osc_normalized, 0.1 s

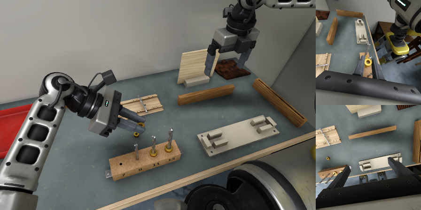R 403 -41 237, 0 0 -100, 0 -100 0, 110. L 315 261 182, -26 -77 -59, -95 32 1, 21. Base. Camera 31 323 577, 63 -24 -74, -34 -94 3

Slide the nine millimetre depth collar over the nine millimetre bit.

[0.000, 0.000, 0.000, 0.000, 0.000, 0.000, -1.00, -0.033, 0.034, -0.049, -0.003, -0.003, -0.005, 1.00, 0.000, 0.000, 0.000]
